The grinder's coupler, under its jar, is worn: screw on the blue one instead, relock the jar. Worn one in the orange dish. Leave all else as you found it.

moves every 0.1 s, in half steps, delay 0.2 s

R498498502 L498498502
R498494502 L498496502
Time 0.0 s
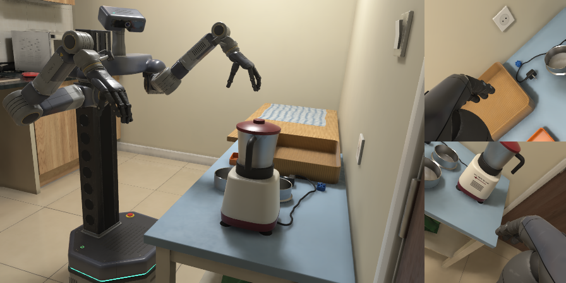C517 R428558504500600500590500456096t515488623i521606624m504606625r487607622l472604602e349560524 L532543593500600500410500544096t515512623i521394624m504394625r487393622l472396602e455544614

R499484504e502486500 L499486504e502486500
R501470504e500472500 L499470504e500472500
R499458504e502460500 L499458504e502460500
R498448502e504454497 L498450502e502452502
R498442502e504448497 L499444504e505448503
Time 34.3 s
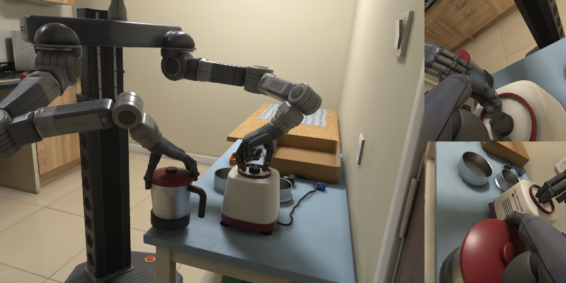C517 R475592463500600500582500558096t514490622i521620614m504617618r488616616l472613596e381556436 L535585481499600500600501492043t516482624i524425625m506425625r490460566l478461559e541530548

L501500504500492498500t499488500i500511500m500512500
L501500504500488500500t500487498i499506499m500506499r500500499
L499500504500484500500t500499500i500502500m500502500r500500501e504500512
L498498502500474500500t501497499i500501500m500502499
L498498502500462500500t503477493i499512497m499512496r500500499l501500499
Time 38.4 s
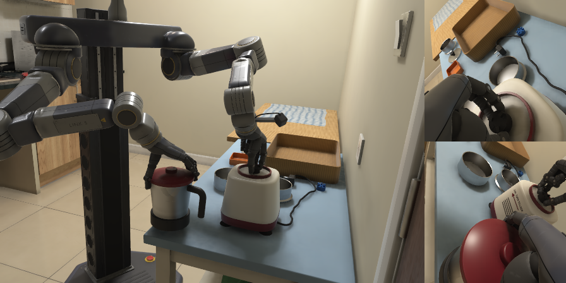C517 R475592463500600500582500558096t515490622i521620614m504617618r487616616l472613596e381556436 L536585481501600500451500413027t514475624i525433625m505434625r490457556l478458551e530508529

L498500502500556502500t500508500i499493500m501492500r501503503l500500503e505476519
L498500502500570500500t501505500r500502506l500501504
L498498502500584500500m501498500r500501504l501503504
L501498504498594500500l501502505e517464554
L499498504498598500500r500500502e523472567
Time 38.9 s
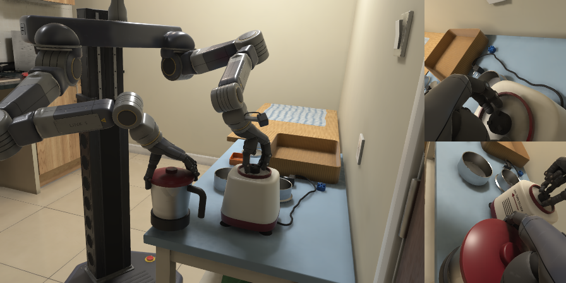C517 R475592463500600500582500558096t515490622i521620614m504617618r487616616l472613596e381556436 L536586481500600500415500448043t515482624i524425625m506425625r490460561l478459555e533502536

L499498504500600500500r500500502e534498584
L498500502500602500500r500500502l500500502e546538604
L498500502500602500500r500500502e541550613
L500498502498596500500r500500502e529552613
L500498502498588500500r500500502
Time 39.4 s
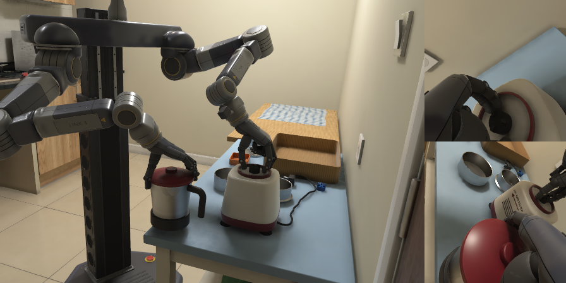C517 R475592463500600500582500558096t515490622i521620614m504617618r487616616l472613596e381556436 L535586481500600501408500539043t515482624i524425625m506425625r490460564l478461559e542504560

L498498502500580500500e510538582
L498498500500572502500
L500500500500566502500
L500500502498564500500
L500498502498564500500
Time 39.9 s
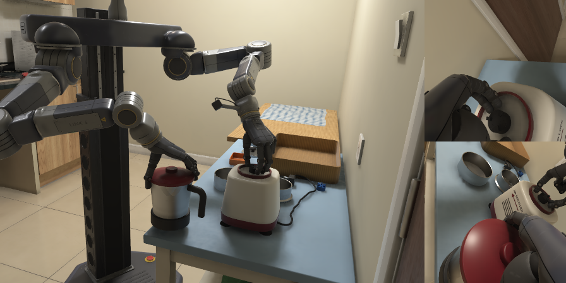C517 R475592463500600500582500558096t515490622i521620614m504617618r487616616l472613596e381556436 L535585481500600501461499592043t515482624i524425625m506425625r490460566l478461560e544511580

L500498502500562500500
L498498500500562500500e505552503
L498500500500568500500
L496498501500580498500e505566469
L496498503498590500500
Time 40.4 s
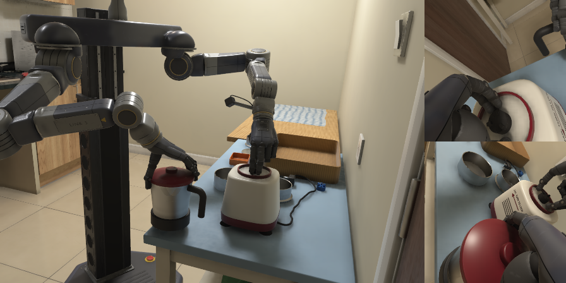C517 R475592463500600500582500558096t515490622i521620614m504617618r487616616l472613596e381556436 L536585481500600501518499598043t515482624i524425625m506425625r490460566l478461560e544522582

L498500502498596500500e502540429
L498500500500600498500
L496498501500602498500e495498395
L496498503500600500500
L498498502500588500500
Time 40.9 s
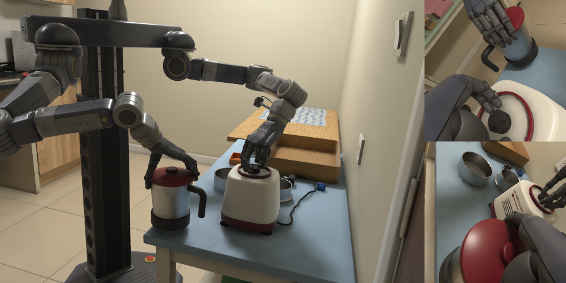C517 R475592463500600500582500558096t515490622i521620614m504617618r487616616l472613596e381556436 L536585481500600500587500550043t515482624i524425625m506425625r490460566l478461560e544531563

L498498502502566498500
L498498502502534498500
hold
L501500504500502498500
hold
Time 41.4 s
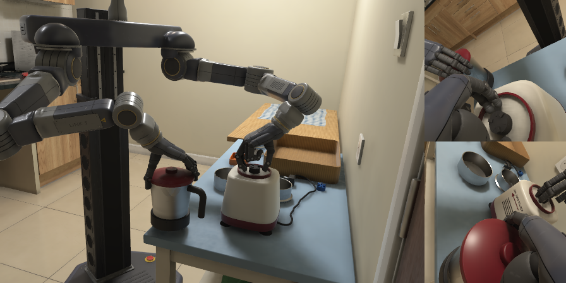C517 R475592463500600500582500558096t515490622i521620614m504617618r487616616l472613596e381556436 L535585481499600500600501493043t515482624i524425625m506425625r490460566l478461560e541530548

hold
L496498501500496500500t500495500i500505500m500505500
L496496501500492500500t500488500i500511500m500511500e501496504
L498496502500488500500e503494506
Rt497539501i498480507 L498498502500484500500t501489498i499505499m500505498r500500499l501500499
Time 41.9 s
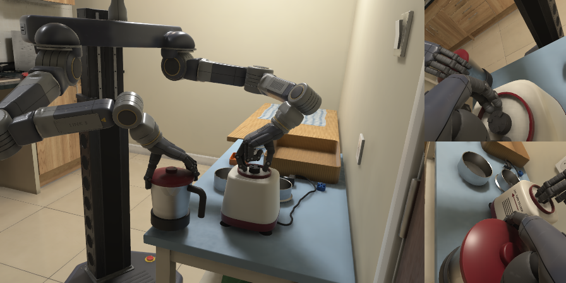C517 R475592463500600500582500558096t515490622i521620614m504617618r487616616l472613596e381556436 L535585481500600500600500494038t515480624i524428625m506427625r490460566l478461560e542530549

L496498503500474500500t503473490i498510496m500510495r500500497l501500497
L498498502500462500500t506457478i497519492m499518490
L496498503500444500500t507455476i497522492m499521490r500500497l501500497e511506555
L494494501498428500500t507454475i497525491m499524489r500500497l501500497
L494494501498412500500e509502588
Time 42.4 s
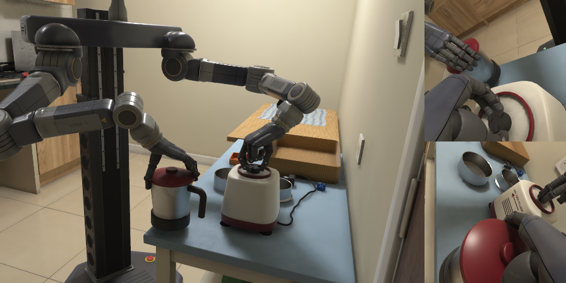C517 R475592463500600500582500558096t515490622i521620614m504617618r488616616l472613596e381556436 L536586481500600501598500520022t515471623i524434624m506434624r490460563l479461557e544531558

L496496501500400500500t506458478i496521492m497522490r500500497l500500498e505488590
L496496503500398500500t508462482i494515494m494519492r500499497l500500498
Re502500500 L496494501498400498500t509469487i494511496m495515494l500500498e496444563
L498496498498414500500t508477492i496508497m499511496r500499497l500499498e496420535
L498496498500430500500t506484495i498506498m499508497l500499498
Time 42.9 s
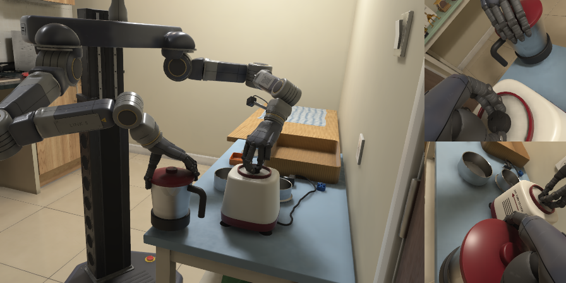C517 R475592463500600500582500558096t515490622i521620614m504617618r488616616l472613596e381556436 L536586482500600501548499588022t512472624i525436625m507434624r490460559l479461554e544524581

L498496500500438500500r500499498e493432495
L496498501500440500500t503480494i499511497m499510497l500499499e495460493
L496498501500440500500t502474491i498514496m500513496r499498499e501496492
L496498501500440500500t503467486i498517494m500516493l500499500e506524489
L496498501500438500500t503466485l500499500
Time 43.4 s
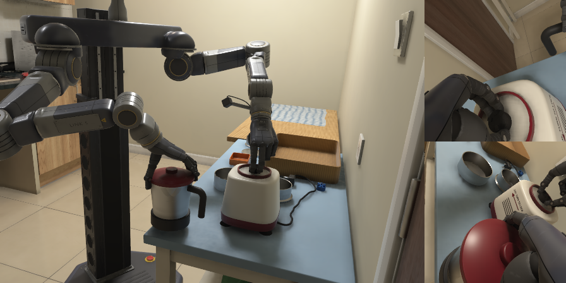C517 R475592463500600500582500558096t515490622i521620614m504617618r488616616l472613596e381556436 L536585481500600501487499599023t517472624i524434625m505434625r490458556l478459551e543511581

L498498500500426500500t504467486
L498496500500414500500t503468487i497515495
L498496500500404500500t503469488m499515494e502510416
L498496500500398500500t503471489i497514496m499513495
L498496500500394500500t502473490i498513496e488516391
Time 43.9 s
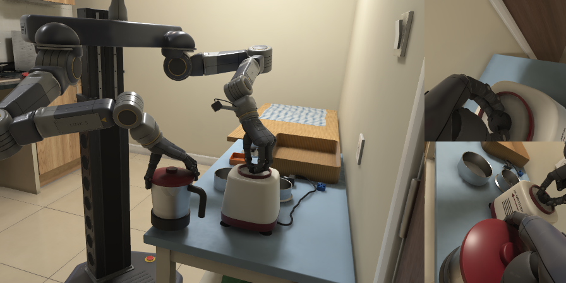C517 R475592463500600500582500558096t515490622i521620614m504617618r488616616l472613596e381556436 L535585481500600500427500569022t516472624i524435625m506435625r490457556l478458551e545515569

L500496500502392500500t502474490i499512496m500512495
L500498502502392500500t502476491m500511495e472522395
L498498502502392500500t502476492i499511497m500511496e466490406
L499498504504394501500t502477492i498510497m500510496e457456410
L499498504502394502500t503476492m500511496e452448421
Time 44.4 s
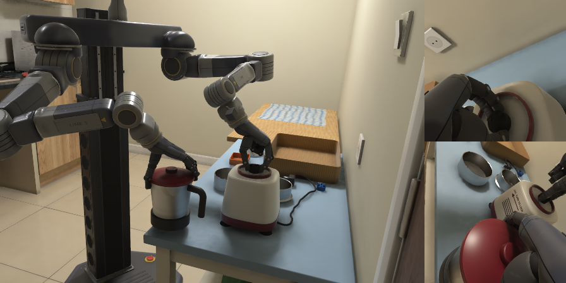C517 R475592463500600500582500558096t515490622i521620614m504617618r488616616l472613596e381556436 L536585481500600499402500478022t515472624i524435625m505434624r490457556l478458551e539517543

L499496504502402500500e455460437
L497496505502420500500i498511497e464476453
L496496503500448502500t502474490i498512496m500512495e479492471
L498496502500478502500
Rt498539501r502490503
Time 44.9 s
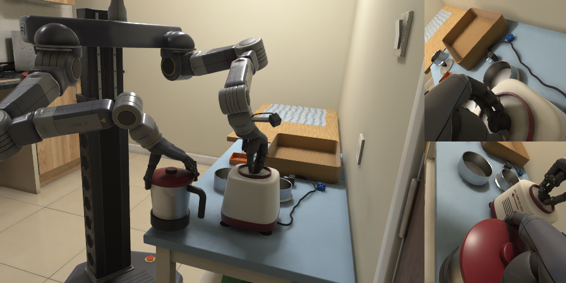C517 R475592463500600500582500558096t515490622i521620614m504617618r488616616l472613596e381556436 L536585481501600500452501412023t516472624i524435625m506434625r490457556l478458551e530508528

L497496505500500500500t502472490i498513496m500513495
Lt502471489i498514495m500514494
Rr502489504 Lt502473490i498513496m500513495
L497496505500502500500t501486496i499506498m500506498
L498496502500506500500t500501500i500499500m499500500
Rr502490503 L498496502500514500500t500502500i500498500m500498500
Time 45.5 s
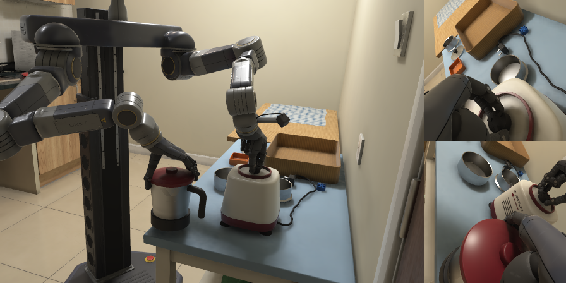C517 R475592463500600500582500558096t515490622i521620614m504617618r487616616l472613596e381556436 L536585481500600500457500410023t516472624i524434625m506434625r490457556l478458551e530508528

L499498504498520500500t500503500i500498500m500497500
L498498502498530500500t499503500i500497500m500496500
L498498502500542500500t499508500i500493500m500493500r500501502l500501502e500478510
Rr502489504 L498498502500556500500t499507500r500501504
L500498502500572500500t499504500r501503505l501502505
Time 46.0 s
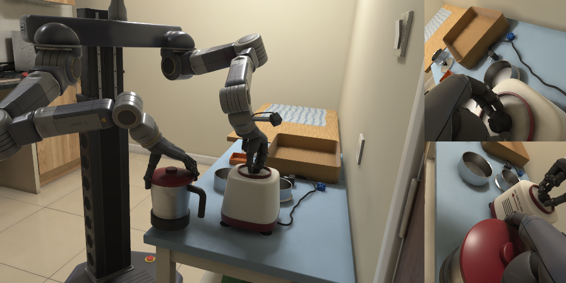C517 R475592463500600500582500558096t515490622i521620614m504617618r487616616l472613596e381556436 L535585481500600500436500423034t516478624i524429625m506429625r490457556l478458551e530505530

L500498502500586500500r500501506l501501503e513468540
L499500504500594500500r500500504
Rr502491503 L499500504500598500500r500500504l501501503e532492572
L498500502498600500500r500500502e541510588
L498500502498602500500r500500502e546536606
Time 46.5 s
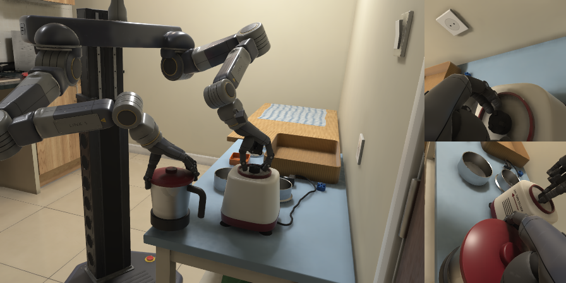C517 R475592463500600500582500558096t515490622i521620614m504617618r487616616l472613596e381556436 L535585481500600501400500493042t515482624i524425625m506425625r490459564l479460556e535498543

L498498502500602500500r500500501l500500502e541552615
L500498502498596500500e526548609
L500498502498590500500e517550603
L498498502500584502500
L500500502500574502500
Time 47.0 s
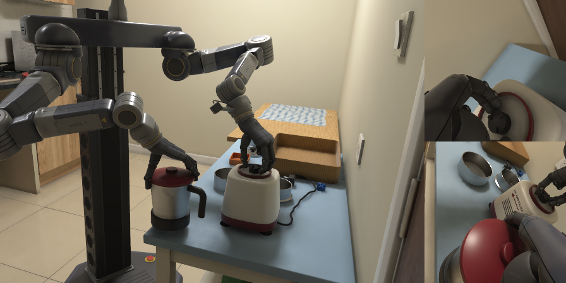C517 R475592463500600500582500558096t515490622i521620614m504617618r487616616l472613596e381556436 L535585481500600501435500576042t515482624i524425625m506425625r490460566l479461559e544509572

L500500500498566500500
L500500500498562500500
L500498502498560500500
L500498502500560500500e504540512
L498498502500562500500
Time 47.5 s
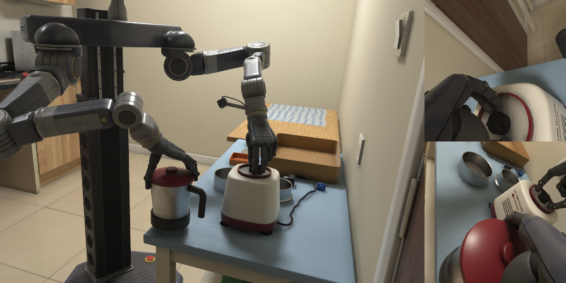C517 R475592463500600500582500558096t515490622i521620614m504617618r487616616l472613596e381556436 L535585481500600500492500600042t515482624i524425625m506425625r490460566l479461560e544513582

L498498500500572500500e506568489
L498500500500582500500
L496500501500590500500e505550442
Rm501481503r503490504 L496500503500598498500
L498498500498602498500e498516405
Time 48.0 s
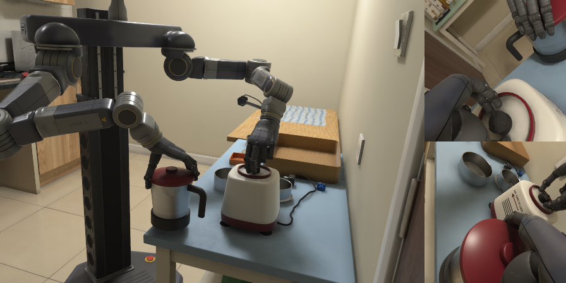C517 R475592463500600500582500558096t515490622i521620614m504617618r487616616l472613596e381556436 L536585481499600501558500582042t515482624i524425625m506425625r490460566l479461560e545528577

L498498500500602500500
Rr502493502 L496498503500596500500
L496498503500584498500e482490406
L498498502500562498500
Rr502489504 L498498502502530498500
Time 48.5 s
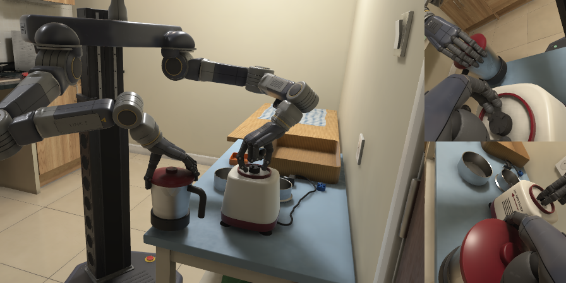C517 R475592463500600500582500558096t515490622i521620614m504617618r487616616l472613596e381556436 L535585481499600499600501506042t515482624i524425625m506425625r490460566l479461560e543530552

hold
hold
Rr503491503
Lt500497500i500503500m500503500
L500498502500496500500t500489500i500511500m500511500
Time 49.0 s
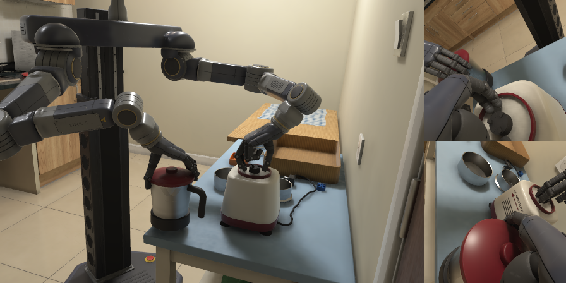C517 R475592463500600500582500558096t515490622i521620614m504617618r487616616l472613596e381556436 L535585481500600500600500493042t515482624i524425625m506425625r490460566l479461560e541529548

L501498504500492500500t501490499i499504500m500504499l500500499
L499498504500490500500t500500501i500501500m500501500l501500500
L498498502500486500500t500501500i500503500m500502500
L496498503498476500500t502480494i499512497m500511497r500500499l500500499
L496498503498464500500t505460483i497521493m499520492r500500497l500500497e510502535
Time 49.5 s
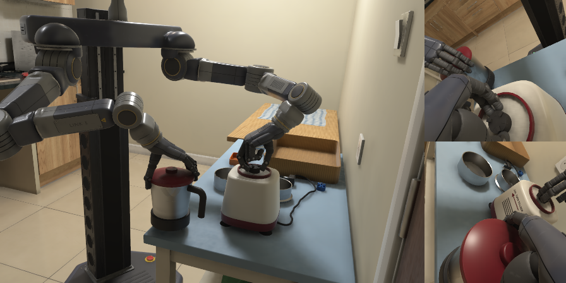C517 R475592463500600500582500558096t515490622i521620614m504617618r488616616l472613596e381556436 L536585481500600500600500501030t515476625i524431625m506431625r490460566l479461559e542530550

L498498502500446500500t505459481i497520492m499519491
L498496502500428500500t505465485i498517494m500516493r500500497l501499497
L498496502500412500500t505465485i498518494r500500497e509498590
L498496502500402498500i498519494m500516493l501499498
L498496502500398498500i497518494m499517493r500500497l500500498e500474585
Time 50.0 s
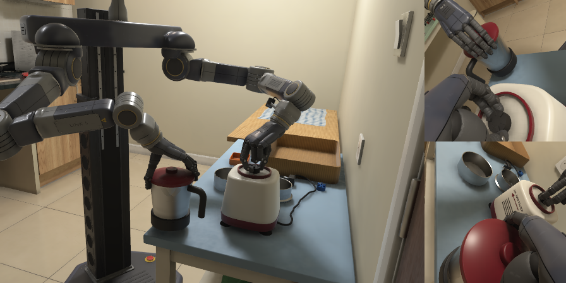C517 R475592463500600500582500558096t515490622i521620614m504617618r488616616l472613596e381556436 L536585481500600500584500555022t515472624i524435625m506435624r490460562l479460556e545531567

Re502500500 L498496502498400500500t504467486i497517494m499516493l500500498e497446565
L498496500498414500500t504470488i497515495m500514494r500499497l500500498
L498496500500428498500t503473490i498514496m501512495l500499498e494416511
L498496502502436498500t503475491i499513496m501511495r500499498e492422491
L498498502500440500500t503477492i499512496m500510496r499499498l500499499e494450489
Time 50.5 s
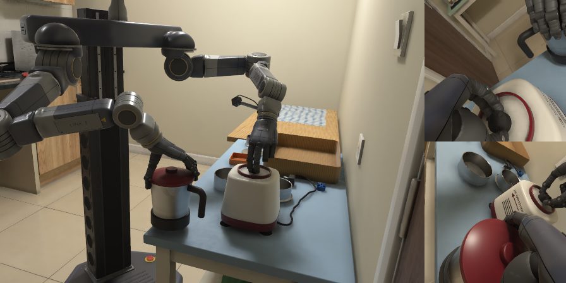C517 R475592463500600500582500558096t515490622i521620614m504617618r488616616l472613596e381556436 L536585481500600500515500599023t515472624i523435625m506435625r490459558l479460552e544516582

L498498502500440500500t503478493i498512497l500499499e498486490
L496498503500440500500t503479493i498511497r499499499e504520489
L498498500500438500500t503480494m500510496r500498499e510550486
L498498502500428500500t503479493
L498498502500416500500t503476492i498512496m500511495
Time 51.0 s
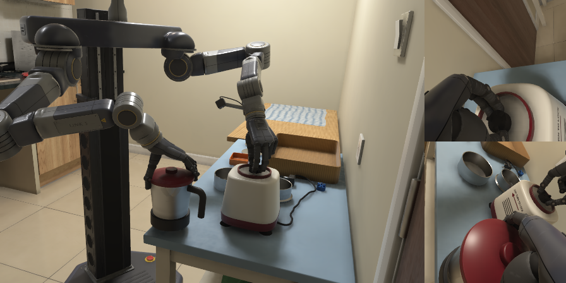C517 R475592463500600500582500558096t515490622i521620614m504617618r488616616l472613596e381556436 L536585481500600500460500592023t514473624i524435625m506435625r490458556l478458551e544514580

L498498500502406500500
L498498500502398500500t504473490i497514495m499513494e497512395
L500498502500394500500t504471489i497515495
L500496502500394500500t505470488m499514494e483522395
Re500494500 L498498502502394500500t505468488i498516495e475510397
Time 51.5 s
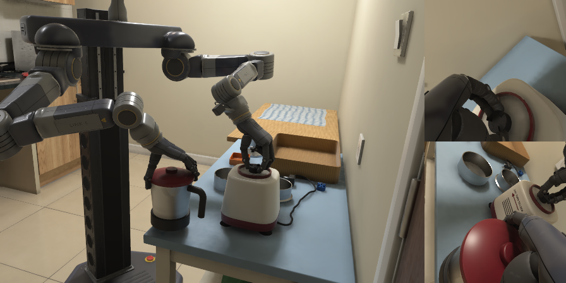C517 R475592463500600500582500558096t515490622i521620614m504617618r488616616l472613596e381557436 L536585481500600499404500528023t515473624i523435625m506435624r490457556l478458551e544520559

L499498504502394500500e465476400
L499498504502394502500t504469488i498515495m500513495e459450410
L500498502502394502500t503471489i498515495m501512495e455442422
L500498502500404500500t503474491i498513496m501510496e454452433
L499498504500420500500t503476491i498512496e462464452
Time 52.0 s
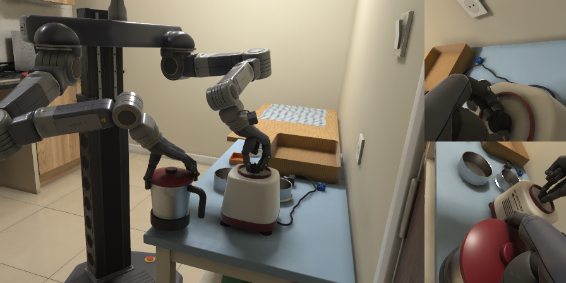C517 R475592463500600500582500558096t515490622i521620614m504617618r488616616l472613596e381556436 L536585481500600500424500435022t515472624i524435625m505436624r490457556l478458551e535513535

L500496502500446500500t503477492m499510496e475482472
L500496502500476500500t503479493i498511497m499509496
hold
Lt504478493m500510496
hold
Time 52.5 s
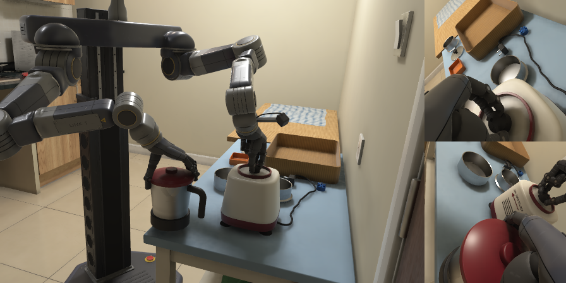C517 R475592463500600500582500558096t515490622i521620614m504617618r488616616l472613596e381556436 L536585481500600500457500410023t515473624i524435625m506435625r490457556l478458551e530508528

hold
Lt503477492i498512496
L501496504t503476492
Lt503475492i498513496m500511496
Lt503474491m500511495
Li498513496
hold
Lt503480494i498510497m500508497
L501496504500502500500t501493498i499503499m500503499
L499496504500508500500t500501500i500499500m500499500
L499496504498516500500t500502500i500498500m500498500
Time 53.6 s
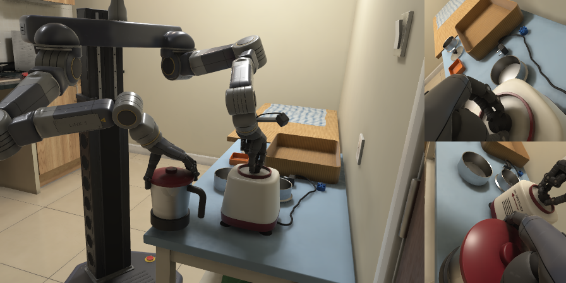C517 R475592463500600500582500558096t515490622i521620614m504617618r488616616l472613596e381556436 L536585481500600500456501410024t515473624i524435625m506435625r490457556l478458551e530508528

L498496502498522500500t500502500i500497500m500496500
L498498502500534500500t500503500i500496500m500496500e499482506
L498498502500548500500t500507500i500493500m500492500r500502504l500502504
L498498502500564500500t500506500l500501503
L498498502500578500500t500503500i500496500r500502507l501502506e509472531
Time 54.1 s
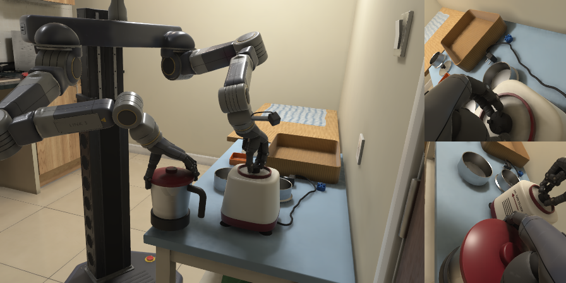C517 R475592463500600500582500558096t515490622i521620614m504617618r488616616l472613596e381556436 L536585481500600500433500426035t515479624i524429625m506429625r490457556l478459552e530504531

L498498502500588500500r500501504
L499500504500596502500r500500504l500500503e527486562
L499500504500600502500r500500502l500500502e536500581
L498500502498602500500r500500502l500500502e542520596
L498498502498602500500r500500502e542542609
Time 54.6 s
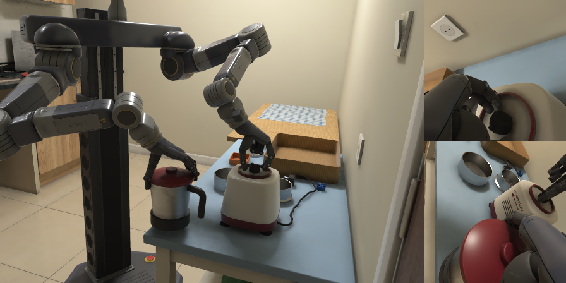C517 R475592463500600500582500558096t515490622i521620614m504617618r488616616l472613596e381556436 L536585481500600501400500501042t515482624i524425625m506425625r490459564l478460558e536498546

L498498502500600500500e535550614
L500498502500596500500r500501501e525558611
L500498502498592500500
L500500502498582500500
L500500502498570500500
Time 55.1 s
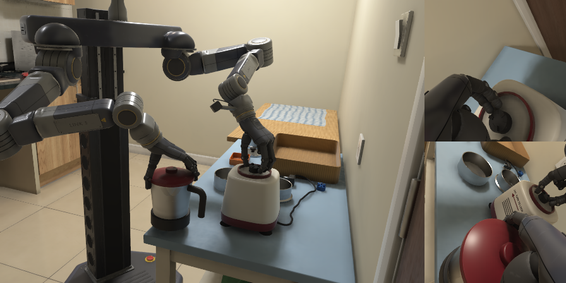C517 R475592463500600500582500558096t515490622i521620614m504617618r488616616l472613596e381556436 L535585482500600501441499580042t515482624i524425625m506425625r490460566l478461559e544509575

L500500500500562502500
L500498500500560500500
L500498500498562500500
L498498502498562500500e505548505
L498498502500566500500
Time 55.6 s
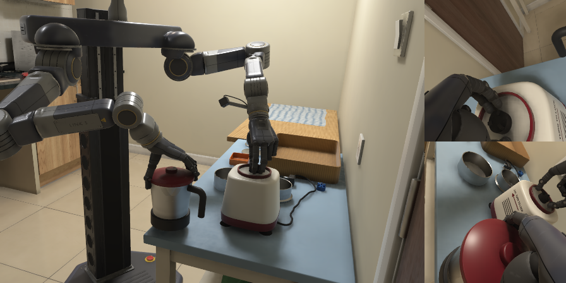C517 R475592463500600500582500558096t515490622i521620614m504617618r488616616l472613596e381556436 L536585481500600500497500600042t515482624i524425625m506425625r490460566l478461559e544514583

L498498500500576500500
L496500501500586500500e505564457
L496500503500594498500
L498498502500600498500e501524411
L498498500500602500500
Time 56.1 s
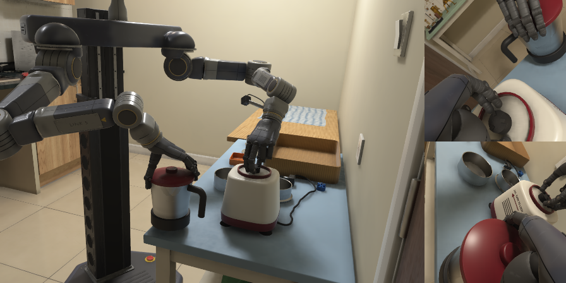C517 R475592463500600500582500558096t515490622i521620614m504617618r488616616l472613596e381556436 L536585482500600500565500576042t515482624i524425625m506425625r490460566l478461559e545529575

L496498501500602500500e488496392
L496500503500590498500
L498498502500574498500
L498498502502546500500
hold
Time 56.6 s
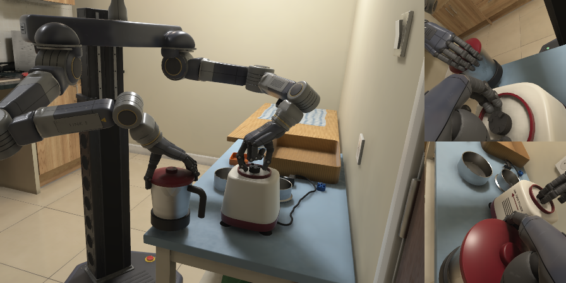C517 R475592463500600500582500558096t515490622i521620614m504617618r488616616l472613596e381556436 L536585481500600500600500500042t515482624i524425625m506425625r490460566l478461559e542530551

L501498504500502498500
hold
L498498502
Lt500497500i500502500m500503500
L498500500500496500500t500488500i500511500m500511500
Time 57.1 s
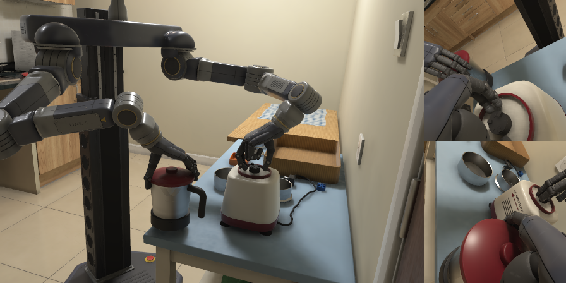C517 R475592463500600500582500558096t515490622i521620614m504617618r488616616l472613596e381556436 L536585482500600500600500493042t515482624i524425625m506425625r490460566l478461559e541530548

L498500500500492500500t501489499i499504500m500505499r500500499
L496500501500490500500t500499500i500501500m500501500r500499500e501498506
Rr502490503 L496498503500486500500t500498500i499501500m500501500e504496510
L496498503500476500500t502477493i499513497m500512497r500500499l501500499
L498498502500464500500t505458481i497522493m499521491r500500497l501500497
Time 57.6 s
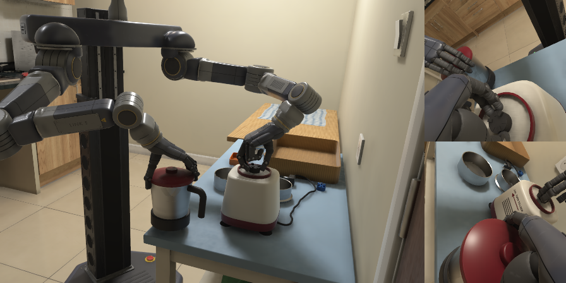C517 R475592463500600500582500558096t515490622i521620614m504617618r488616616l472613596e381556436 L536585481500600500600500501030t515476624i524431625m506431625r490460566l478461559e542529550

Rr502489504 L496498503500446500500t507451473i497525490m499524488e511508553
L496496503500428498500t507453474m499522489r500500497
L496496503500416498500i497524490r500500497l500500498e510496584
L496496501498406498500t506457478i497522492m502520491l500500498
Rr502491503 L496494499498402500500t505462482i496520493m504515493r500500497l500499498e501474579
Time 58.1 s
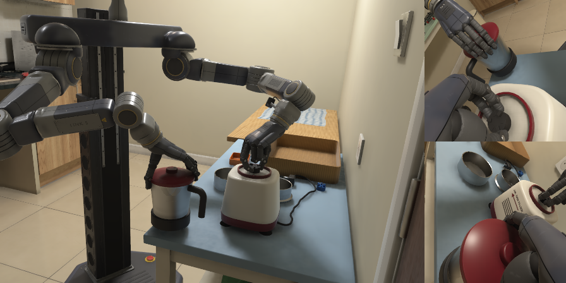C517 R475592463500600500582500558096t515490622i521620614m504617618r487616616l472613596e381556436 L536585481500600501584499554019t515470623i525435624m501437623r490460562l479461556e545530567

L496494501500404500500t504468486i495516495m503513495r500500497l501499498
L494496501500416500500t504474490i495513496m501511495l500499498e496432537
L494496499500430500500t503481494i496510497m502507497r500499497l500499498
L496496499500438500500t503486496i497508498m502505498l500499498
L496496499502440498500t502488497i497507498m502504498e494440491
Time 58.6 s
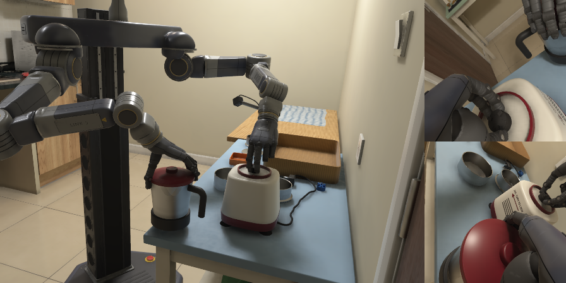C517 R475592463500600500582500558096t515490622i521620614m504617618r487616616l472613596e381556436 L536585481499600500518500598022t514471624i525434625m504436625r490460558l479459553e544517583

L494498501502440498500t503486496i497508498m501505498r499499499l500499499e498476488
L496498501502440500500t503482494i497511497m501507497r499498499e504514487
L496498501502436500500t505474491i497514496m501511496e506520475
L496498501502428498500t506469488i497517494m501514494
L498498500502422498500t506468487i497518494m501515494
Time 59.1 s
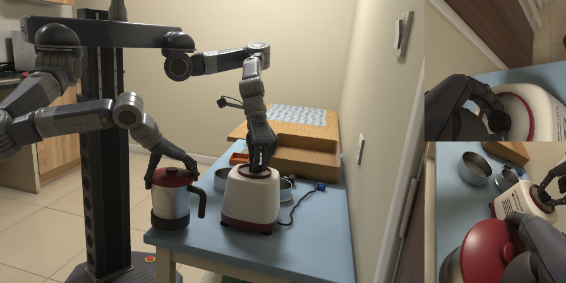C517 R475592463500600500582500558096t515490622i521620614m504617618r487616616l472613596e381556436 L536585481499600500462500593023t513472624i524434625m505435625r490457556l478458551e544513580

L498498498502414500500e503508418
L498498498502404500500t506470488m500514494
L498498498502400498500t506472490i497516495m500513495e492512392
L498498500504400499500t505476491i497515495m500512495
L500498500504400499500t505478493i496514496m500511496e480522402
